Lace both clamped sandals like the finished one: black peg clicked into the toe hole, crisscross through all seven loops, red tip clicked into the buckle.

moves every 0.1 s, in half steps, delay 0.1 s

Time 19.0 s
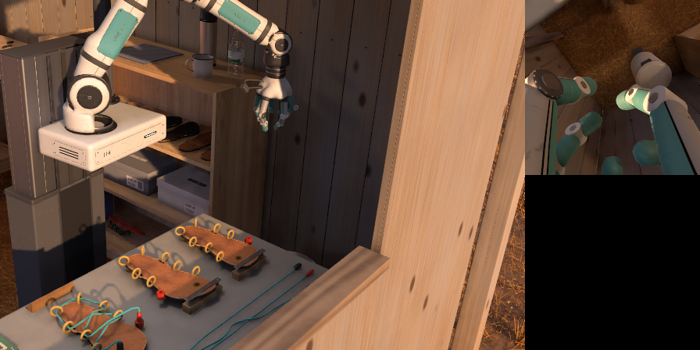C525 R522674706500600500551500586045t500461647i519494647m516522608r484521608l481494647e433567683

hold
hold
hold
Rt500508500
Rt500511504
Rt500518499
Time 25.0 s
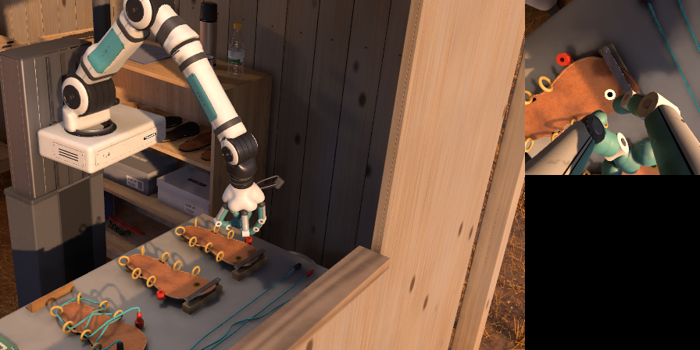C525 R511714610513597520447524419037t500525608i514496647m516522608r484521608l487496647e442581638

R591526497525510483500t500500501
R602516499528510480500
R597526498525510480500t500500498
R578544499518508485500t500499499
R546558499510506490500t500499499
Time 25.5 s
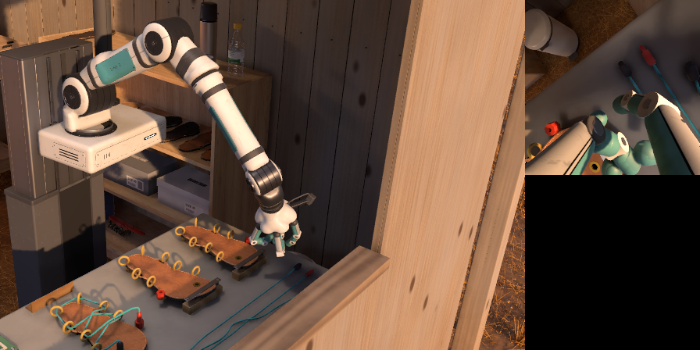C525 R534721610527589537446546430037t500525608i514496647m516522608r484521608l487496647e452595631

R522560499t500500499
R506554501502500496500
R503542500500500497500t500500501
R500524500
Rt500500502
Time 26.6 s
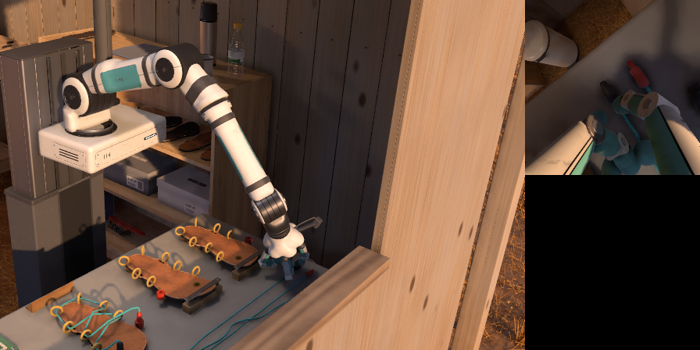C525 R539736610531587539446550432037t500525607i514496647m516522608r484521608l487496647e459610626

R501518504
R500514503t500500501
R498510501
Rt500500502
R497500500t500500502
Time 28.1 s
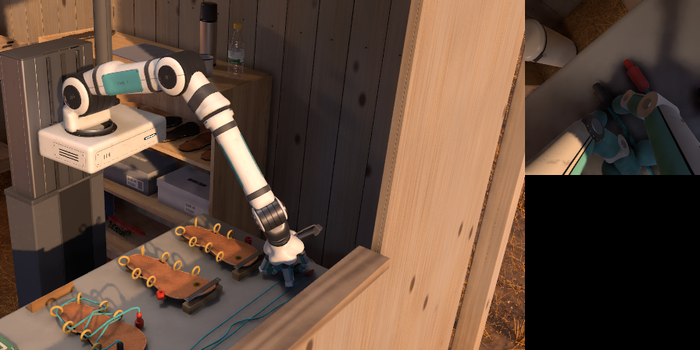C525 R540741610531587539446550432037t500525607i513495647m516522608r484521608l487496646e461614626

R498498501t500500502i501501500
R498496501t500499499i501502500l500500501
Rt500499499
hold
Rt500500499i500499500
hold
Rt500500501i496500500l504501500
hold
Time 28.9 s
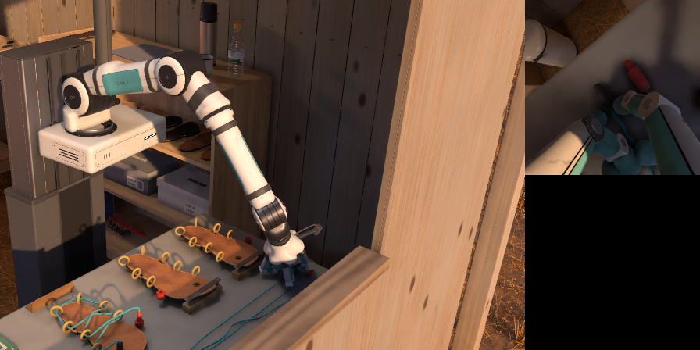C525 R540741611531587539446550432037t500525606i514496647m516522608r484521608l486495647e461614626

Rt500500502
Rt500500502i496501500l504502499
Ri496501499l504502499
Rt500500499i495502498l505502498
Ri494502497
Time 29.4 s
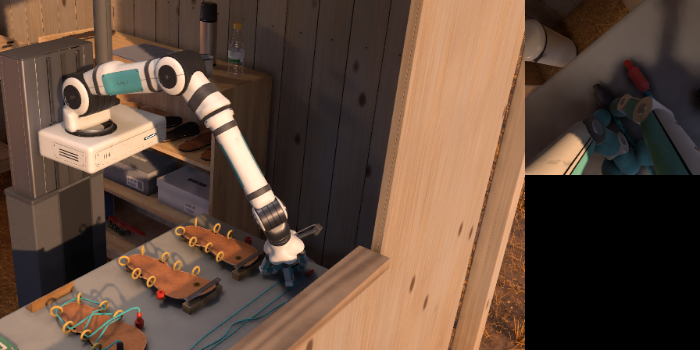C525 R540741611531587539446550432037t500525608i509497647m516522608r484522608l491497647e461614626

Ri494503497l506502497
Rt500500499l507502496
Ri493503496l508502495
Rt500500501i492502495
Rl508500495
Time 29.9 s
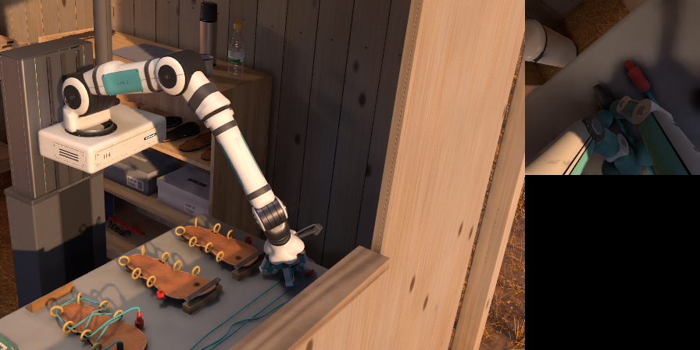C525 R540741611531587539446550432037t500525606i508498646m516522608r484521608l492499646e461614626

Rt500500502i492501495l509499495
Rt500500502i492500495l509498496
Rl509497496
Rt500499499i492500496
R497494500t500499499i492500496l509498495
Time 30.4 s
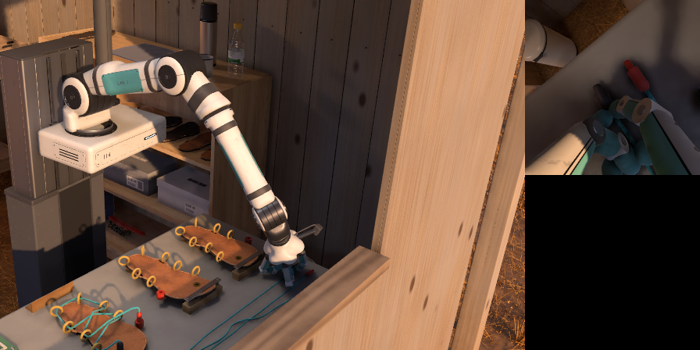C525 R540741611531587539446550432037t500526608i508497646m516522608r484522608l493497646e461614626

R498488501l509499495
R501480504t500500499i492502496l508501495
R504478509
R506480508
R505482507
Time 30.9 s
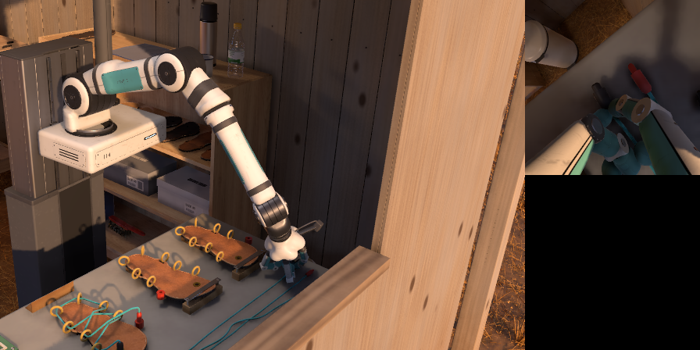C525 R540738611531587539446550432037t500525607i508496647m516522608r484521608l493497646e460612627

R503484508
R502486506
hold
R498496501
hold
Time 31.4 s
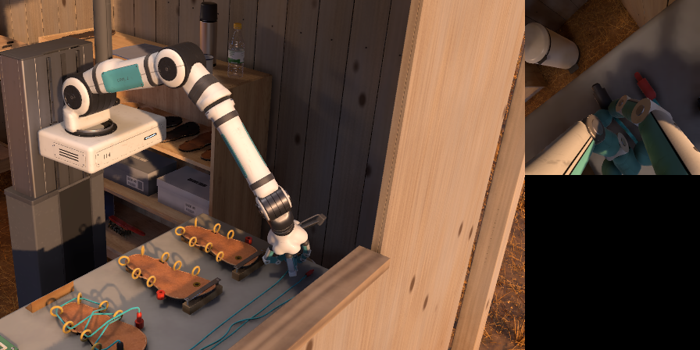C525 R542735613531587539446550432037t500525606i508497647m516522608r484522608l492497646e460610628

hold
R486472498490496507500
R472448495479492515500
R463438496471488521500
R462444498467486526500
R463448496464484525500
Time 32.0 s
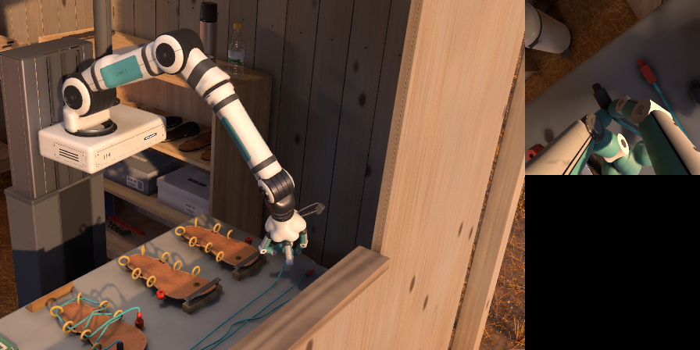C525 R536726612518595527446532422037t500525606i508497647m516522608r484522608l492497646e457598635

R462452498463484524500
R459456497462482522500
R456460499462482522500
R453466499463480521500
R448474500462480519500
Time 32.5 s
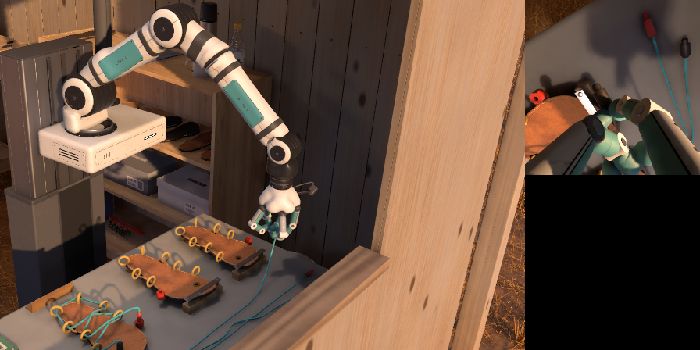C525 R526715611499600498455498411037t500525606i508497647m516522608r484522608l492497646e454589645

R441482500463480516500
R438490502462478515500
R438502502460478513500
R441512503459482512500
R452528504459488512500
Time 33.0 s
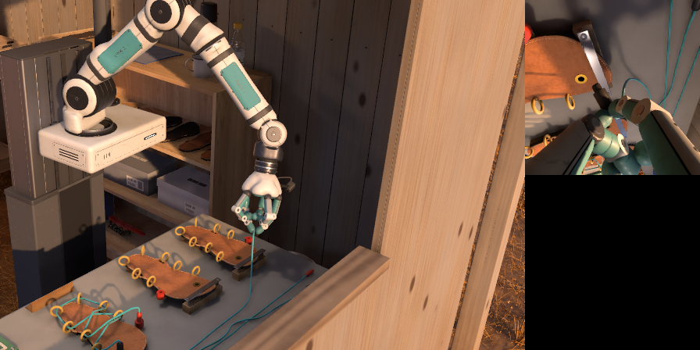C525 R510712610488591459477458412037t500525606i508497647m516522608r484522608l492497646e450581656

R464540508461492510500
R478544511462496509500
R486540512464498508500
R495534513464500508500
R498526514467500506500
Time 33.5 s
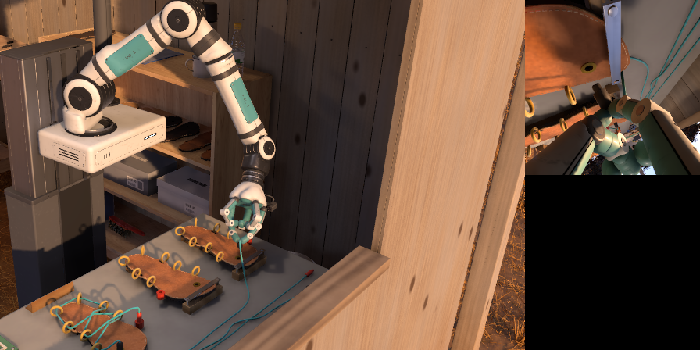C525 R503722612484570431487429431037t500525606i508497647m516522608r484522608l492497646e462592664

R500514510480500502500
hold
hold
hold
R497504495
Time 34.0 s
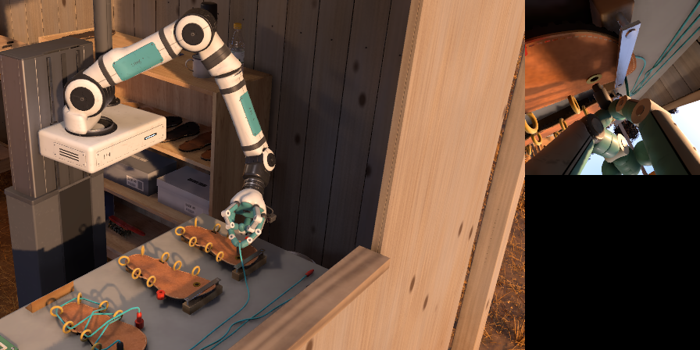C525 R503724614482561422488420441037t500525606i508497647m516522608r484522608l492497646e466596666

R497508492
R497508492
R498506497
hold
hold
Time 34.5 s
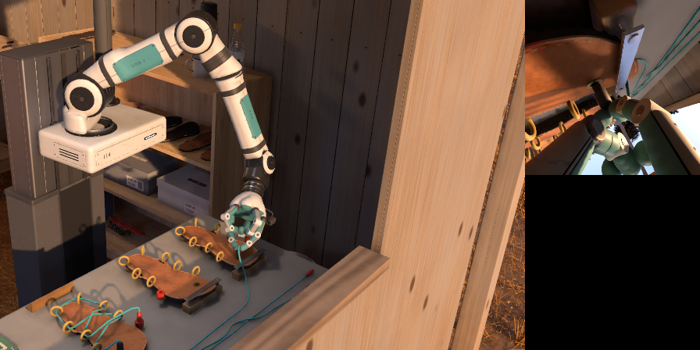C525 R503726612482561422488420441037t500525606i508497647m516522608r484522608l492497646e467598665

hold
R497500500503500500500t500500503i496502498l503502498
R497502500506498498500i495503496l505503497
R497504502509498496500i493503495l507503496
R497504502510500498500i491502494l509502496
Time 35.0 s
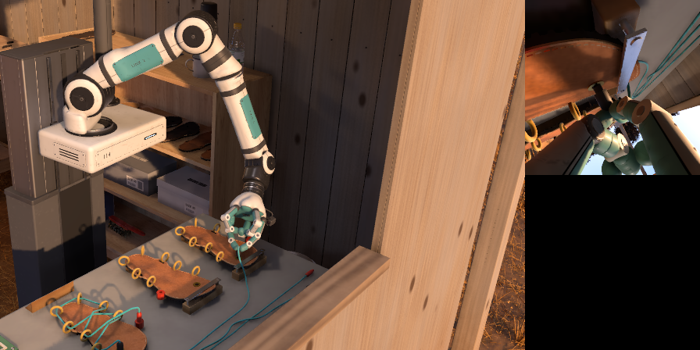C525 R503727613483562424488422439037t500525608i508499646m516522608r484522608l492499646e466597665

R497504502515500497500i490500494l510499495
R496504501520498493500i488497493l511496495
R494506499521498492500
R494506499520498493500i495491500l502491500
R497508502513498498500i493488500l503487499
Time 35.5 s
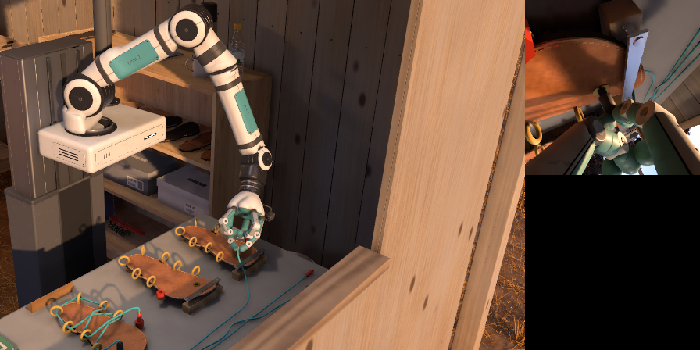C525 R503728613487574434486433427037t500525609i508504645m516522608r484522608l493504645e462592661

Ri493488500
Ri492488498l505487498
R497504500502500499500i491489496l508489498
Ri490490494l513490496
hold
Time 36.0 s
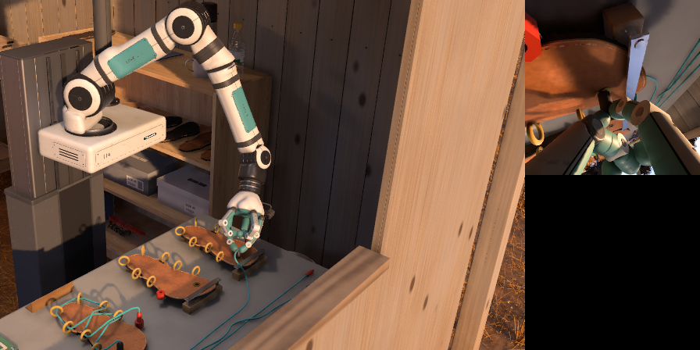C525 R503728613488576437486435425037t500525609i507497647m516522608r484521608l490497646e461591661

R496508501
R497512502
R497514502
R497518502i493504497l504505497
R497518502i490505495l506506495
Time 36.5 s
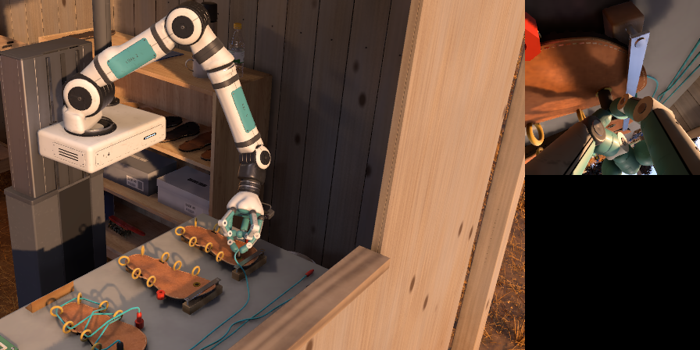C525 R503729613488576436485435425037t500525609i510497647m516522608r484521608l492497647e462592661

Ri488503495l508504494
Ri486496495l511497494
Ri485491495l513491495
Ri486491494l515491494
R493508497
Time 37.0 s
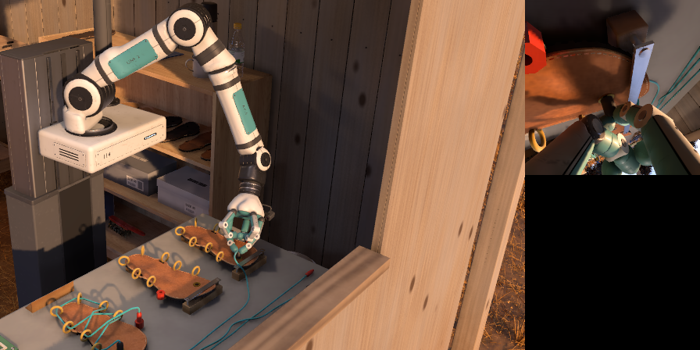C525 R503730614488577437485436425037t500525609i507504646m516522608r484521608l491504646e462592661

R493514500
R492516503
R492520503i497492499l505492499
R491520501i496487498l506488499
R493518500i497487498l507488499
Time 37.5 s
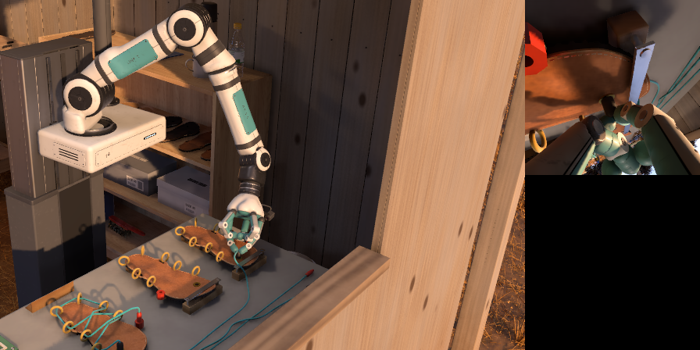C525 R503730614488576436485435425037t500525609i508506645m516522608r484521608l491505645e463593661

Ri495487498l506488500
Ri493488499
Ri490489500l504487502
hold
hold
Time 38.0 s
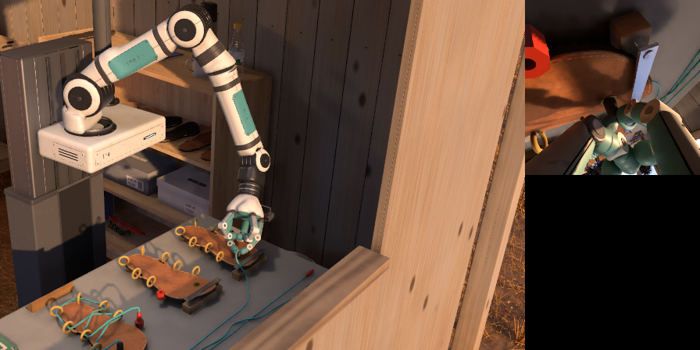C525 R503731614488576436485435425037t500525609i511506645m516522608r484521608l493506644e463593661

R493512497
R494508495
R494506495
R495504493
R495502493
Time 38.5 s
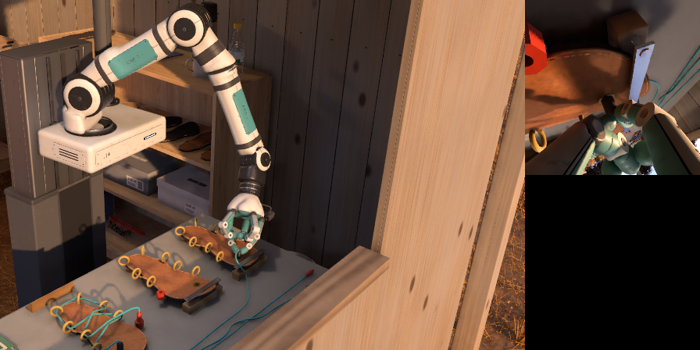C525 R503730614488576436485435425037t500525609i509504646m516522608r484521608l492504646e462593661

R495500493
R497498495
R497496495i496498497l503497497
R496496498i494498496l503496497
R496494498l504497497
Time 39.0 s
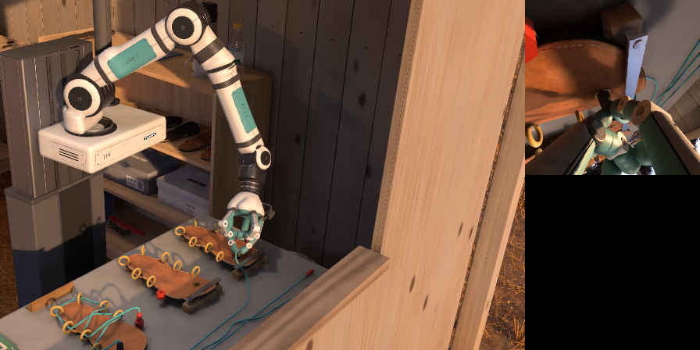C525 R503728613488577437485436425037t500525609i509497647m516522608r484521608l491497647e461591661

Ri490500494l508498495
Ri488501492l511500493
Ri486504490l514503492
hold
Ri508497501l492497501
hold
Ri508495500
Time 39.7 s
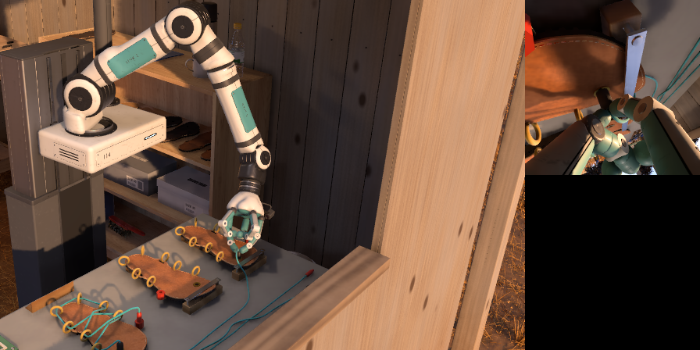C525 R503728613488577437486436425037t500525609i510497646m516522608r484521608l491496646e461591660

Ri506498500l494498500
Ri501501500l499501500
hold
Ri498502500l501502500
hold
Rl501501500
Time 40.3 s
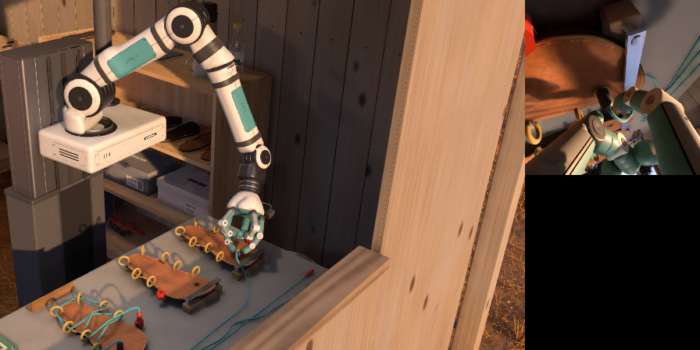C525 R503728613488577437486436425037t500525609i516495646m516522608r484521608l484495647e461591661

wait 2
R498492504509500499500
R500484510515500497500
R500478510519500496500
R498482511518500497500
R499488506510500498500
